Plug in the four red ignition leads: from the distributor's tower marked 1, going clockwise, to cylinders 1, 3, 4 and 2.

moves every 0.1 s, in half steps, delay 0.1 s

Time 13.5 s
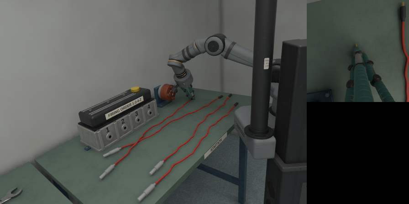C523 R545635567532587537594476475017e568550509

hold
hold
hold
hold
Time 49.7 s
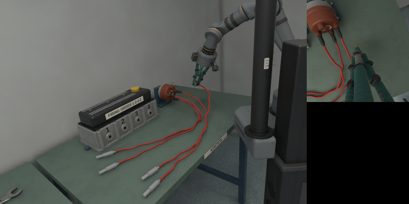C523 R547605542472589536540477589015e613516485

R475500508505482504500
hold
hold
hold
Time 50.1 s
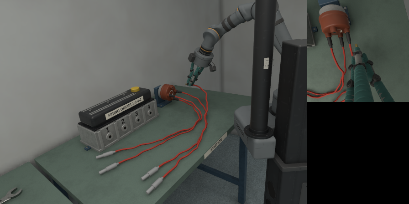C523 R541604545465587534528475593015e611517487

hold
R481504495
R458508489500500503500
R443512485502500504500
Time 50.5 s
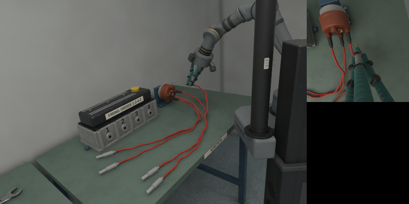C523 R540605544464587534528475593015e610518487

R439510484505500504500
R446508490505500504500
R457504499
R472504506
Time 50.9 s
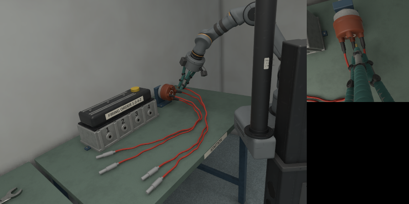C523 R527607541462585536529474592015e602520488

R484500510
R488500511
R487498513502500501500
R486500512
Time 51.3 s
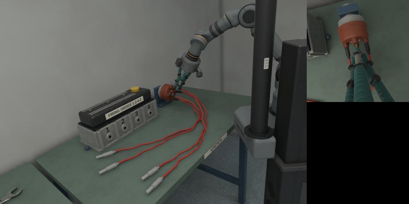C523 R522607543462585536529474592015e598522490

R486498512502500504500
R484498513e495514506
R483498515
R479496519505498504500
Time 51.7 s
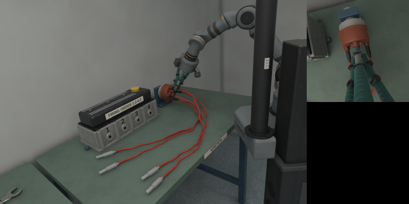C523 R521607545461585536530474592015e596523491

R477496520506500505500
R479494519
hold
R484496513505498504500
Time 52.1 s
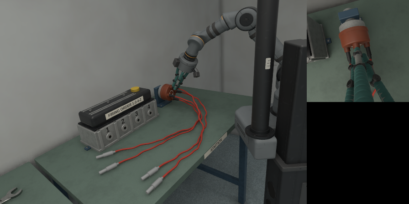C523 R520608546462585537530474592015e595525491

R491496508503498503500
R497498503
R501498498502498501500
R503498497
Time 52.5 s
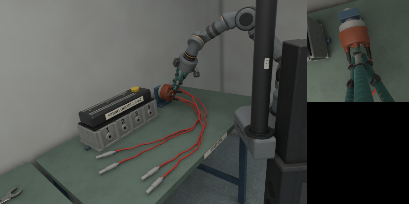C523 R520608546462585537529473592015e596524491

hold
hold
R503498497498500499511
hold
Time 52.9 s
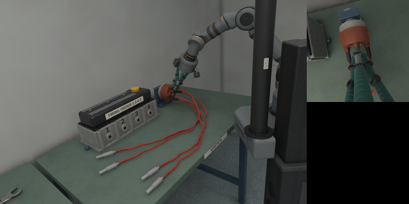C523 R520608546461584537529473592015e596524491

hold
hold
R505492497500498500509
R513474487500496500500
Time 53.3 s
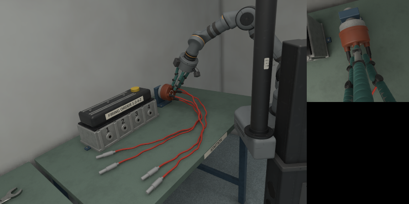C523 R520607545462585536529473592026e596524491

R516460474498488499500
R511456460497476497500
R500464452497470497500
R487478443498468496500
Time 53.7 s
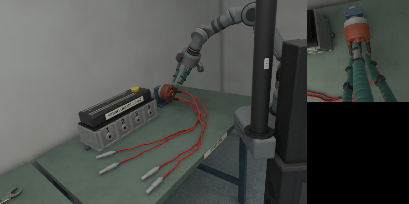C523 R523600540459585532519474595035e602520488

R478492441498470496500
R476498450497474497500
R484500466497484497500
R493500487498494499500
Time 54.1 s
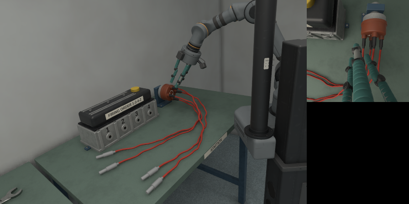C523 R519597528455587521498475597035e603518486

hold
hold
hold
R483504483498494499500
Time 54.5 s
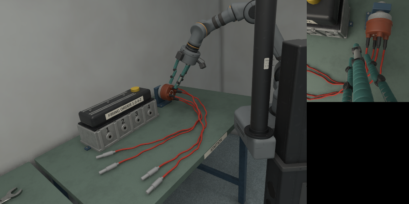C523 R518597526455587519495476597035e602518486

R465510464498488496500
R446514446498484493500
R436516436499482492500
R430518431499480492500
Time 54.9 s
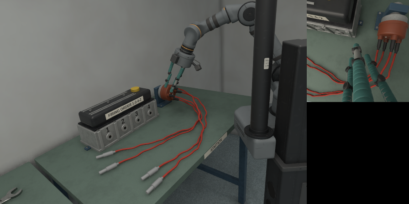C523 R509599518457589514484478596035e596519486

R427518428498478493500
R427518428498478493500
R428518427499478494500
R428518427500478497500
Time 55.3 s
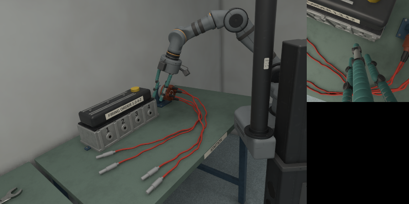C523 R493603502461592506468481593035e580523484

R428516427500478500500
R430518428500480500500
R428518427500478500500
R428520427500478503500
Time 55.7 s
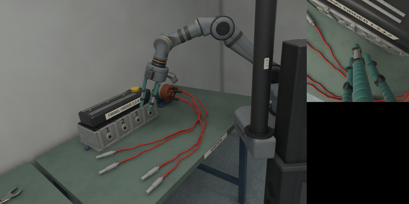C523 R477607486462593499453481586035e565528480

R430522428501478506500
R431524429499478507500
R430526428499478507500
R430530431498478509500
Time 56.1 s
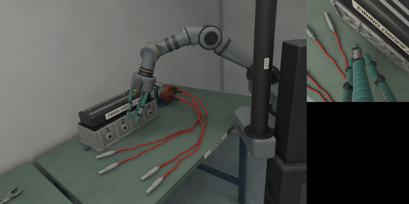C523 R461612470461592492439480577035e550535474

R433532430497480510500
R435530435497480510500e454552478
R439530438497480510500e455550479
R450526450498484509500
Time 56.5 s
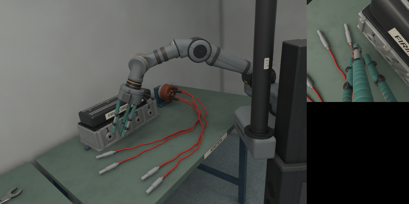C523 R446619455457589484429478566035e538545468

R462518464497488507500
R479508481
hold
hold
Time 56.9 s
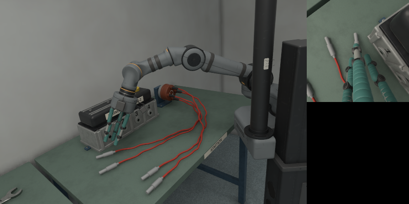C523 R439623448456587479425476561035e531551465

hold
R494520498502504501494
R488542493502510501500
R486550492500510500500
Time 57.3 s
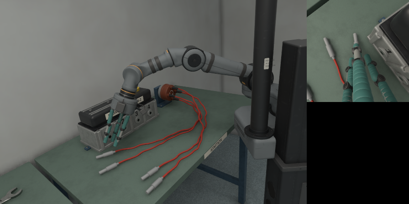C523 R439626448454587481426475563034e531552465

R487544494500508500500
R491532498500506500500
R494522498
R497510500
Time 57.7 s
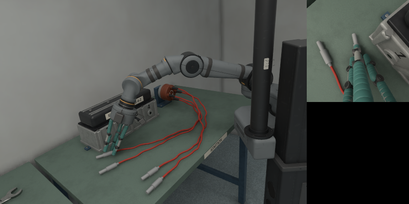C523 R436634446454587483430476567029e528557463

hold
hold
hold
R500500500500500500470
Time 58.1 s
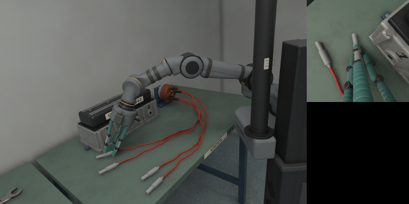C523 R436635446454587483430475567029e528558462

hold
hold
hold
hold
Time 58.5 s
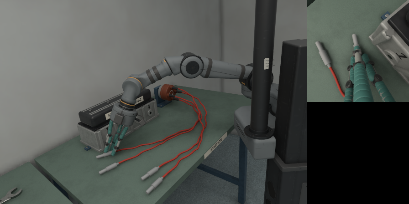C523 R436635446453587483430475567022e528558463

hold
hold
hold
hold
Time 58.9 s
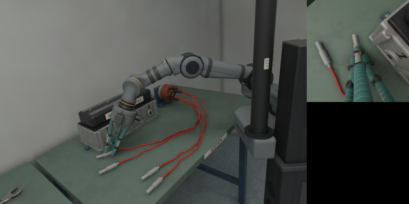C523 R436635446453587483430475567021e528558463

hold
R501490498503508497500
R501478498502516494500
R498472499503524493500
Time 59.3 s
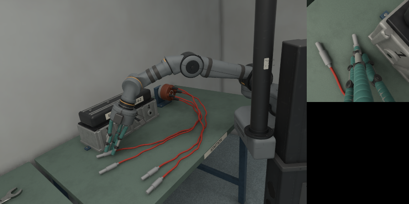C523 R436634446454588486432476570021e528557462

R500474500502530491500
R500478500502532491500
R500478500502534491500
R501478498501534493500
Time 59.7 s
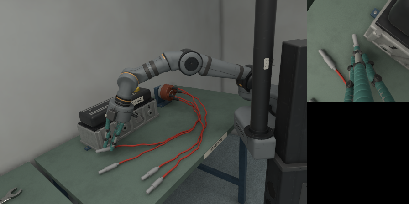C523 R437628446458591497448479583021e526553456

R504478498499534494500
R507478498500534497500
R510480498501534498500
R512484494500534500500
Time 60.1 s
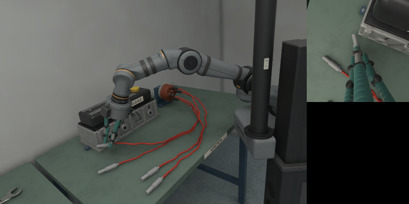C523 R438623446461592507471481594021e524551451

R515486494502534501500
R519492492502534504500
R522496489503534505500
R522500492505534507500
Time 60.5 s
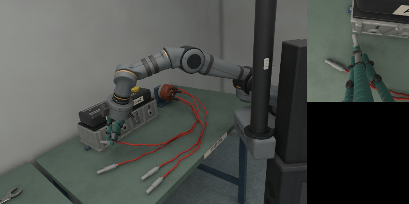C523 R441621444463591518496479598021e526548446

R520504491504534508500
R520508491505534509500e507516472
R519506492507530508500
R512504494505518504500
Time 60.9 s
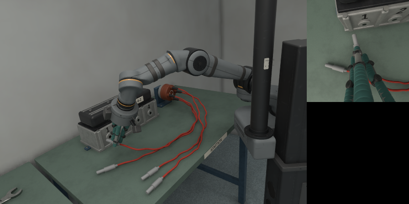C523 R446622442463587531522476595021e528550440

hold
R500500500498502499500
hold
hold
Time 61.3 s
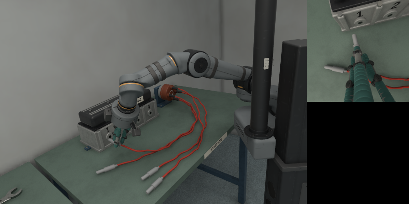C523 R447622442464587534528475593021e528551438

hold
hold
R504508521
R505514542502500501500
R501514547502498501500
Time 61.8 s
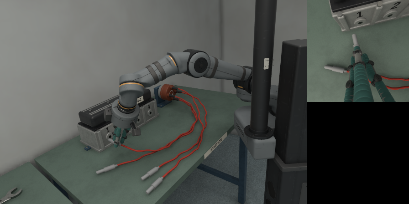C523 R447623443464587534528475593021e528551439

R496510537
R488504524
R486500517
R486500512
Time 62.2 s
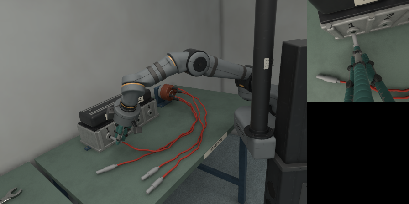C523 R446625452463586534527475593021e529551444

R486500512
R487500513
R486500514499500502500
R486500517497500507500
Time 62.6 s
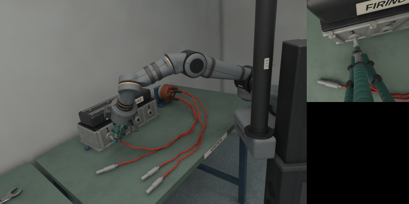C523 R443625454463587534527475593021e527552445

R484500523493500515500
R484498526492500517500
R482498529490500515500
R476498532492500517500
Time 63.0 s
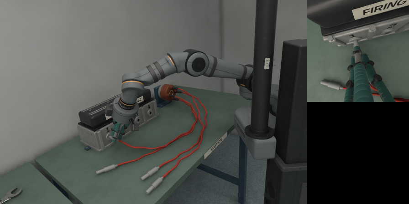C523 R442625456457586529528482594021e530553449

R473498537492502517500
R468498543492502517500
R469498545493502518500
R474498538495502516500
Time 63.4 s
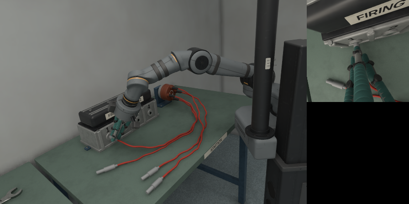C523 R441625458451584521529493595021e533553455

R477496535497502513500
R477496535
R477496535502504510500
hold
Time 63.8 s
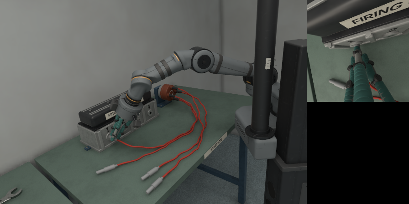C523 R441625458447583517529499596021e536553457

hold
R473496537514502498500
R471494539526502490500
R471494539527504489500
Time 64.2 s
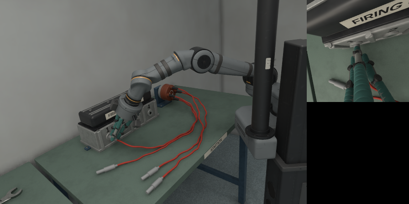C523 R440625458448584518529497596021e535553456

R474496536523504493500
R480496528515502497500
R488498518507500501500
R495498506503500503500
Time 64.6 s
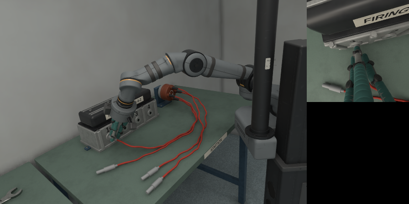C523 R440625458459586529528482594021e527553450

R501500498500500500500
R503500497
hold
hold
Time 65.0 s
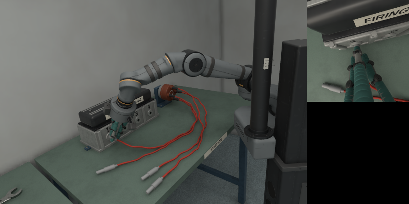C523 R440625458459586529528481594021e528553449

R503500497500500500511
hold
hold
hold
R500500500
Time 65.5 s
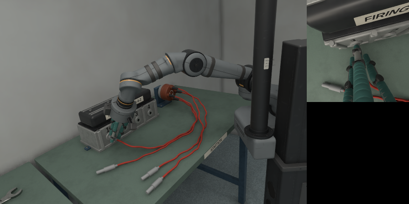C523 R440625458458586529528481594032e528553449

hold
R505488497498496499503
R514470488500492497500
R523458480498484496500
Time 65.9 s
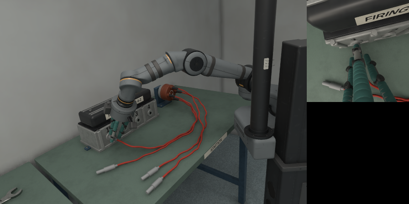C523 R441623457458586528526482595034e528552449

R530458473498472493500
R535468466498466493500
R535480459498464493500
R538490453499464492500
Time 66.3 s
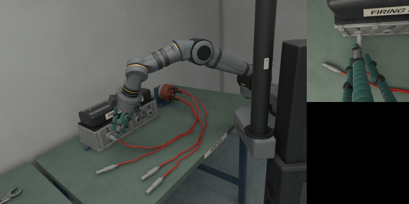C523 R448615450457588518505482598035e535543451

R537496450501464493500
R537500450501464493500
R539500452501464493500
R537500450501464496500
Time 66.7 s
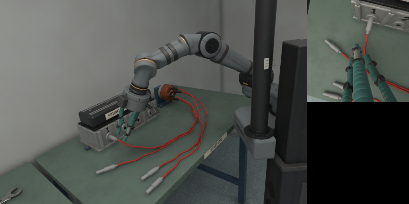C523 R456614439458591507476482595035e542538451

R539502449501464496500
R540502450500462497500
R540504450501462498500
R540504450500464500500
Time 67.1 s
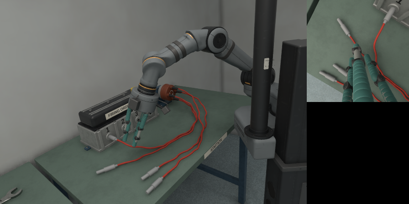C523 R464615428460591496450482585035e548535451

R540506447500464500500
R540508450500464503500
R540512450500464503500
R540514453499464504500
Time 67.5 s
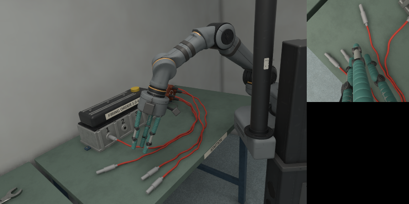C523 R473616417460591486429480567035e554532450

R538516453499464504500
R538516453496464505500
R538518453496464505500
R538520456496464505500
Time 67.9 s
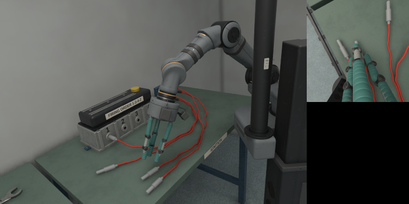C523 R482620406462589474414477546035e558531449

R534520461496468505500
R523516472496476505500
R510506488
hold
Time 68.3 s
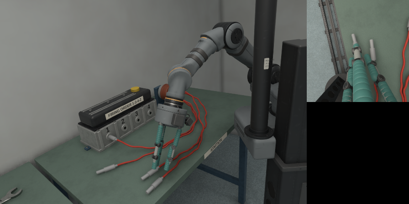C523 R488624399466587465407475528035e561533449

R500500500
hold
hold
R497520497501498498495
R493540492500496497500
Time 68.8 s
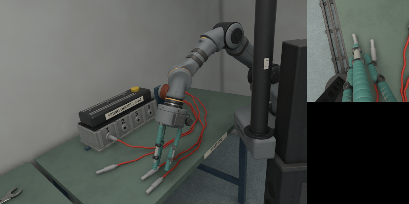C523 R488624399466587464407475527035e561533449

R490546490498496499500
R491542492
R495532493
R497520495
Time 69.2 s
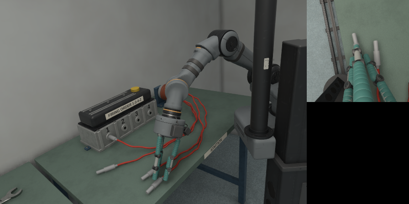C523 R486634397468587463406476525030e556538447

hold
R500502500
hold
R500502500500500500470
hold
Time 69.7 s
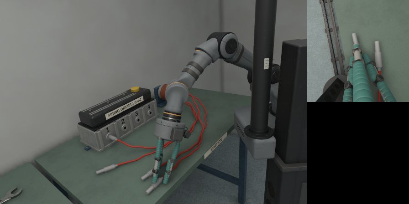C523 R486635396467587463406476526030e555540446

hold
hold
hold
hold
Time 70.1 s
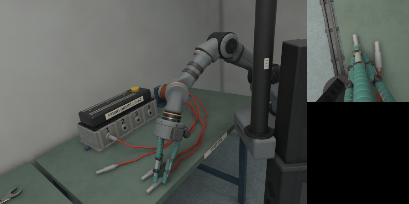C523 R486635396467587463406475526022e555540446

hold
hold
hold
hold
